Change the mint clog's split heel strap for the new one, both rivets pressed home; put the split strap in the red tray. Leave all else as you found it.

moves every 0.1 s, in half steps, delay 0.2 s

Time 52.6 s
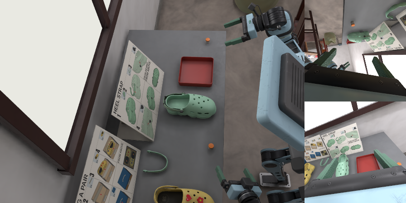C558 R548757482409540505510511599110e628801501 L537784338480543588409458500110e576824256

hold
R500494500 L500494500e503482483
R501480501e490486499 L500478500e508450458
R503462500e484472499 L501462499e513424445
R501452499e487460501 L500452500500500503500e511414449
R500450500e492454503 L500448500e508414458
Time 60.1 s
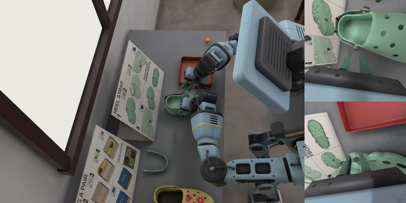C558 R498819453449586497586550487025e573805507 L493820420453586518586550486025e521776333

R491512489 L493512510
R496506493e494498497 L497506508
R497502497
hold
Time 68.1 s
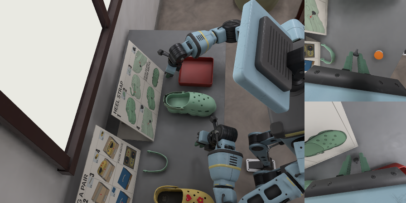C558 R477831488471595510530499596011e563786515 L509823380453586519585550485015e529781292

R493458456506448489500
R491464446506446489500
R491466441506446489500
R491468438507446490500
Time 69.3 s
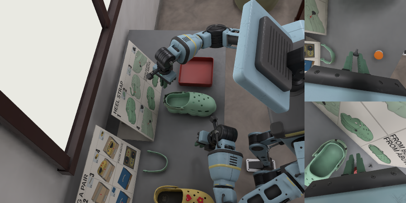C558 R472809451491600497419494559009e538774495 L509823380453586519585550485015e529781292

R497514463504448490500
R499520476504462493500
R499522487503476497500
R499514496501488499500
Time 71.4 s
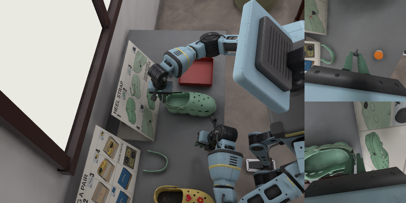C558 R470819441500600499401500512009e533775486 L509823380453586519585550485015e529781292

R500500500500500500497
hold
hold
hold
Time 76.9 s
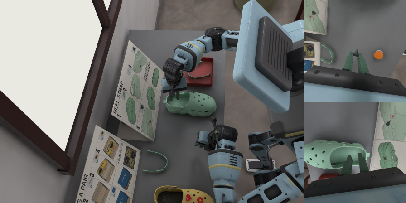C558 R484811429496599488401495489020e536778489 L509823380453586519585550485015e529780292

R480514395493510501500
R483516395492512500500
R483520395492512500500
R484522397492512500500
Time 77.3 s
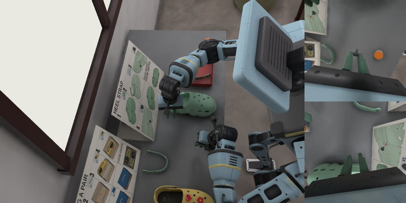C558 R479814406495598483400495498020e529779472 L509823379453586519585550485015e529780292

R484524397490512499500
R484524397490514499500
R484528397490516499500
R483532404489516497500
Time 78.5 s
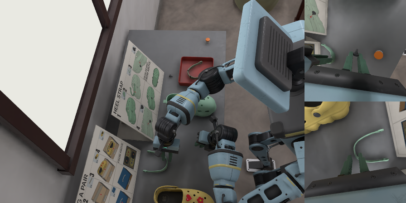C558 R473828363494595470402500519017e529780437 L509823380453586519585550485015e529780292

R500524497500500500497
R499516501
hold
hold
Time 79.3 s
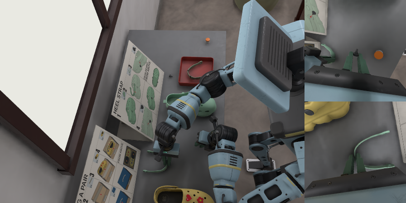C558 R472833361494595470402500518008e530781433 L509823379453586519585550485015e529780292

R500500500
hold
hold
hold
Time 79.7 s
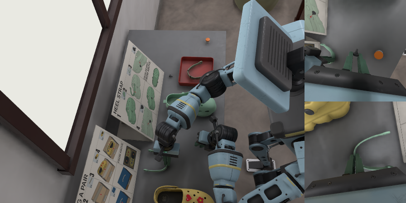C558 R473833361494595470402500518004e530781434 L509823379453586519585550485015e529780292

R500484500500502500509
R499468501499506501500
R496464507499524507500
R496468516497546511500
R497472520496556513500e503522542
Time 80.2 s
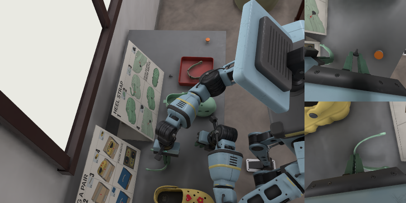C558 R472828361491595470403499523004e529781437 L509823379453586519585550485015e529780292

R499474524496556513500
R501476527499556513509
R500474531500556511500
R501472535501558510500
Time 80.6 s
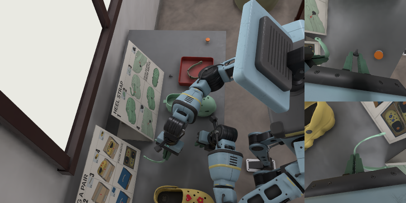C558 R472822366471592476421491560004e529784445 L509823380453586519585550485015e529780292

R504470538501558510500
R504470541503558508500e492478509
R503468545501558507500e480452511
R503464548503558506500e477438514
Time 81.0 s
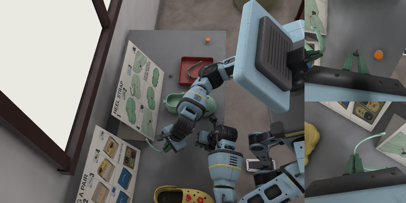C558 R472816374456590493455485588004e529783447 L509823379453586519585550485015e529780292

R504464549503558503500e480434509
R504460552503558503500e483428509
R504460555503558503500e486428506
R504462558501558501500e489430506
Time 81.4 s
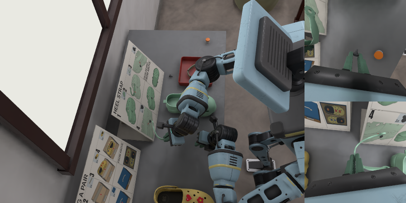C558 R473808385454588516499482598004e524768450 L509823379453586519585550485015e529780292

R504460558500560500500e493428507
R503462559500558500500e496432504
R502462561500558500500e500432508
R500466562497558500500e503438514
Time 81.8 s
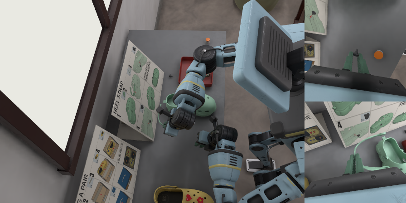C558 R474799398465587535542481589004e522753452 L509823380453586519585550485015e529780292

R499470564496560499500e506440514
R500478565494558500500e506444517
R497484565493556501500e507454524
R496496569490558504500e507464533 Le499498499
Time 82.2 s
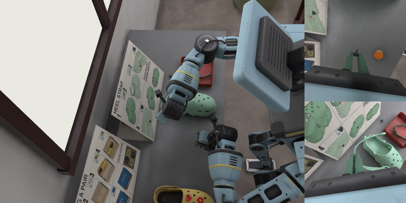C558 R474792412483587546576482562004e523740455 L509823380453586519585550485015e530780292

R496510572487556507500e506484545
R496530575484554510500e506506562
R497546574484552516500e509520576
R497566571483544523500
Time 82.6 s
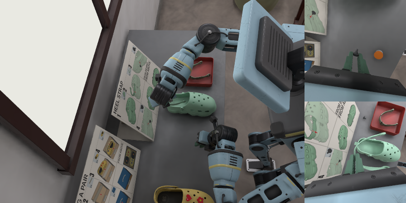C558 R473794430500592540598491520004e525736465 L509823379453586519585550485015e529780292

R499574564484534527500
R499556541489520523500
R499538518494510514500e509524531
R499518504e503516511
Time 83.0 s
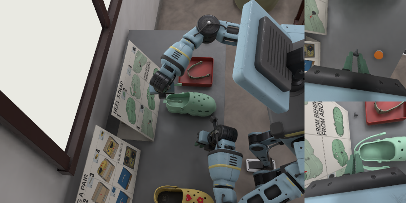C558 R473807442495595531600508494004e528742482 L509823380453586519585550485015e529780292

R500506500e501510504
Re500502500
hold
hold
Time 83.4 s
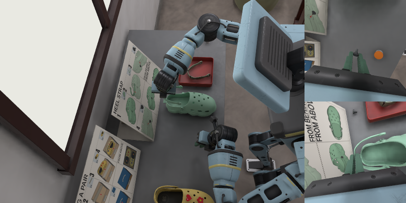C558 R472811444491595530599512492004e529745484 L509823380453586519585550485015e529780292

R501504493497500500500
R504510487494502500500
R504514490493502499500
R501516493493500499500
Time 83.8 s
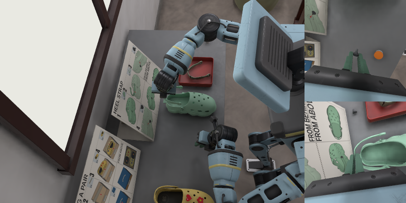C558 R473811443491595529599512491004e529745484 L509823379453586519585550485015e529780292

R500512494
R500508492
R499506493506500500500
R500506497511500500500
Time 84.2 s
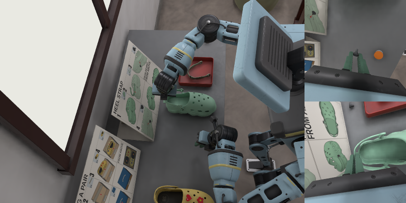C558 R473814441492596525599511490004e529747483 L509823380453586519585550485015e529780292

R499508499511502500500
R497510500510502499500
R496510501507500499500
R496508501506500500500
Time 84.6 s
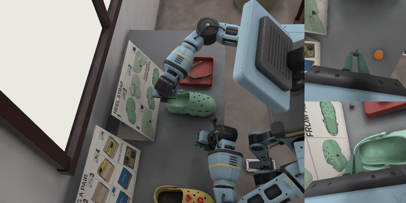C558 R473816440493594532599511490004e527748479 L509823379453586519585550485015e529780292

hold
R500500500501500499510
R500500500500500500509
hold
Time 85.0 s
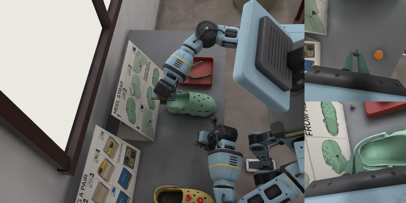C558 R472817440493593535599511491004e526748477 L509823380453586519585550485015e529780292

R500500500
hold
hold
hold
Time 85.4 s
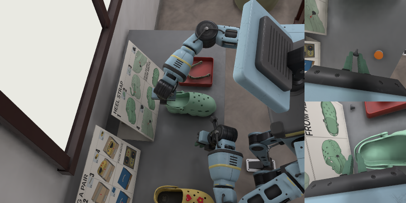C558 R472817440493593535599511491013e526748477 L509823380453586519585550485015e529780292

R500484500
R499470501499498499519
R497468508491482492500
R499476518484464487500
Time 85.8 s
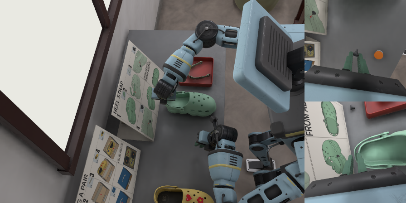C558 R472815440493593535599511491013e527746478 L509823380453586519585550485015e529780292

R497484531480456486500
R497492542482452487500
R500502554484450490500
R503510568486450494500
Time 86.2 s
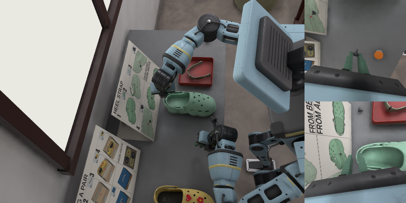C558 R471810445494597522598502517031e531746489 L509823380453586519585550485015e529780292

R507520581489448497500
R511528588494448500500
R514534588500450503500
R517538585504452507500
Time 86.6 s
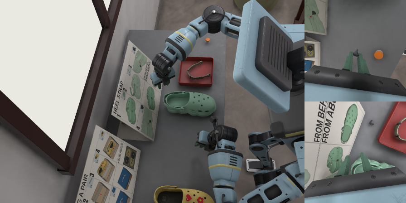C558 R472813461491599510585502553032e540749504 L509823380453586519585550485015e529780292

R521542578507452510500e557508556
R524544572511450511500
R521542558514450514500
R518540541516456516500
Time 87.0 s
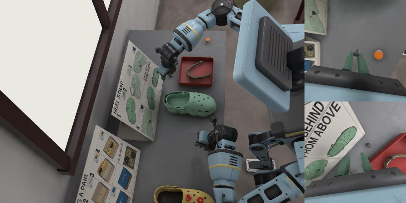C558 R476822479482598508559504581032e552751516 L509823380453586519585550485015e529780292

R510536524511470511500
R500528511504486504500
R497516506
hold
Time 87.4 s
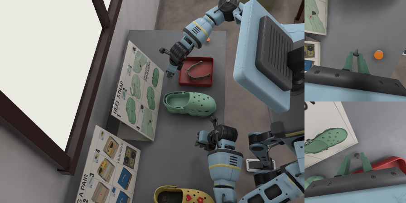C558 R479830487470595511534500594032e559755521 L509823380453586519585550485015e529780292

R499500499
hold
hold
hold
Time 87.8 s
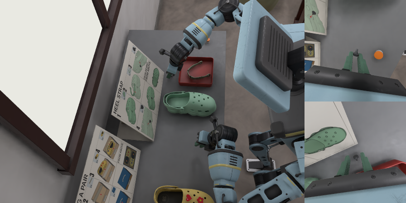C558 R478832488470595511533500594032e558755520 L509823379453586519585550485015e529780292

R496508501500498500496
R492516503499496499500
R493520501
R493518501
hold
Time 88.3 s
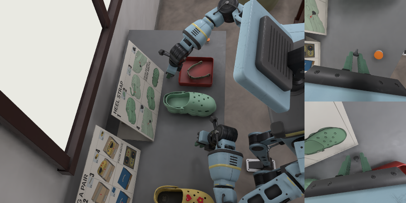C558 R477834488470595509531500595028e557756520 L509823380453586519585550485015e529780292

R500502500
R500500500500500500472
hold
hold
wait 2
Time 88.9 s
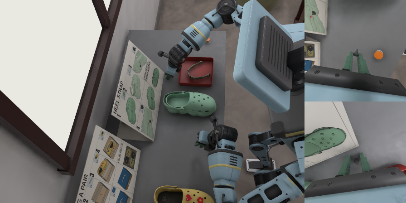C558 R477836488471595509531500595028e557757519 L509823380453586519585550485015e529780292

hold
hold
hold
hold
hold
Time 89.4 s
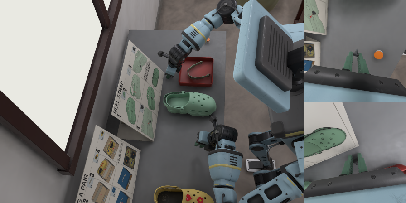C558 R477836488471595509531500595016e557757519 L509823380453586519585550485015e529780292

R500486500 L487500524
R501470499497502503500 L473502550
R500464492482506513500 L459502569
R499466482463512523500 L449502579
R500474475455516528500 L449502588
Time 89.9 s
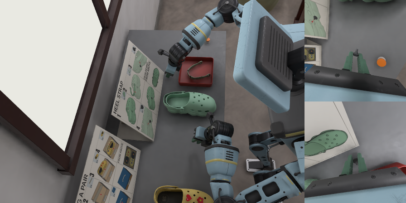C558 R477830487467594504533507594016e560755521 L503823389453586519585550485015e526781302

R500478469456518533500 L455502591503502500500
R500482463459522533500 L468500595
R504482459460528531500 L480500593
R511482458466534528500 L492500568
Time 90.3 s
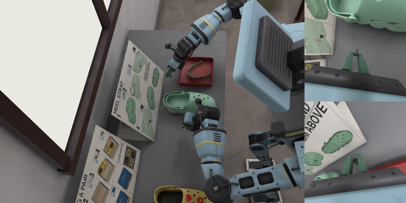C558 R476825480445581482540545580016e572758528 L494824409453586520585550485015e522781321

R518480456469538523500e530538507 L500500537
R530478456470544516500 L503500514e497494514
R541480465473548507500 L500500503
R547486473476550496500
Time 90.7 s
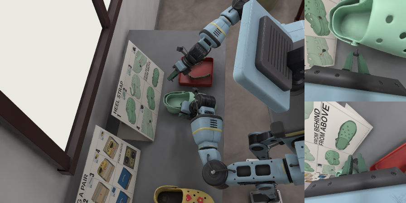C558 R482820470426565485552570548016e578765530 L493824419453586520585550485015e522780331

R551500480476550484500
R549510482476546476500
R547516482474540469500
R538516476473536465500
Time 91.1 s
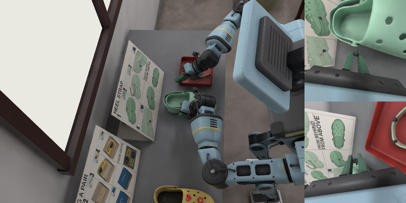C558 R492820466430571498570570517016e577768529 L493824419453586520585550485015e522780331

R528514469473530465500
R514510469483518475500
R503502475491508489500
R500500486
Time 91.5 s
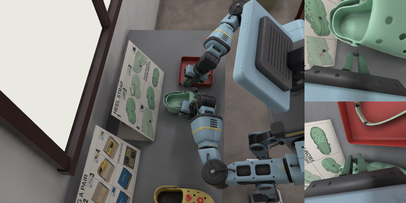C558 R498823460448585497585552490016e571770526 L493824419453586520585550485015e522780331

hold
hold
hold
R494500497 L496496501
R489498494 L493494504500502500500
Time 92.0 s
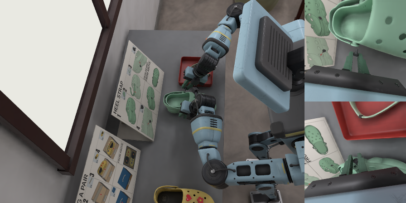C558 R498823458449586496586550488016e570771525 L493824419453586520585550485015e522780331

R486496494e487494496 L492494506
R489498494497498500500 L493496504501502499500
R494500494 L496496504
R497498494500500500500 L499498507
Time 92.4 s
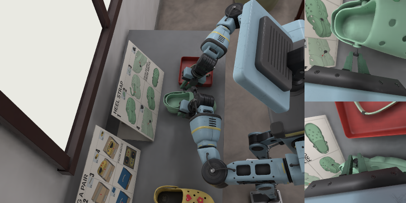C558 R496823457449586495586550488016e568770524 L491823420454586521585550484015e522779332

R499498490 L501500510
R497500489 L503502511
R499500487 L503502511
R499500487 L501500513
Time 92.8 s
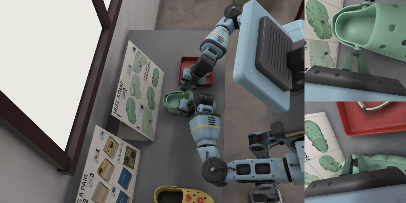C558 R495822455449586496586550488016e566771523 L491823422454586521585550484015e522779333

R497500489 L501498510
R499500490 L501498510
R499500490 L501500510
R500500489 L503500511
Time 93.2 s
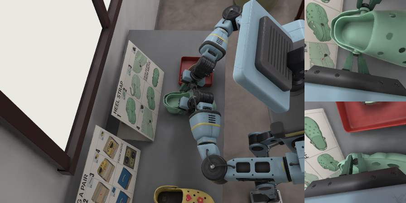C558 R495823453449586496586550488016e564772521 L492823424454586521585550484015e522779336

R499498484 L504498513501502501500
R499498482 L506496517
hold
hold
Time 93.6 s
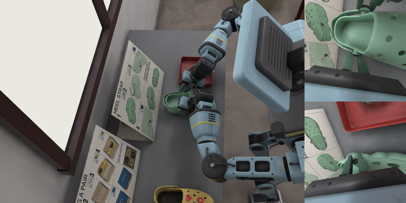C558 R495823453449586498586550488016e563772521 L491823424453586519585550484015e522779337

hold
R500498489 L507498510
R501498493499496501509 L507498507503504500509
R501498496 L507498504
R500498500 L506498503
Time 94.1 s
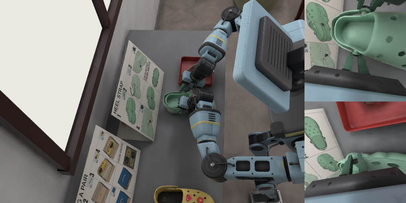C558 R495823453449586497586550488016e564772521 L491823424453586519585550484015e522779337

R500498503 L501498499
R500500506 L501500496
L500500494
hold
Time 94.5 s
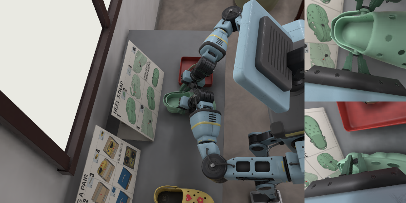C558 R495822453449586496586550489016e564772521 L492822424453586521585550483016e522779336

R500500506501502499500
hold
hold
R500500500500500500500 L500500500500500500500
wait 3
R500500500500500500514 L500500500500500500514
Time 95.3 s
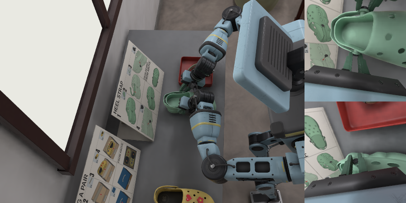C558 R495823453449586496586550489016e564772521 L492823424453586521585550483016e522779336

hold
hold
hold
R503496503 L501496496
R510488510500502500500 L504490487499500499500
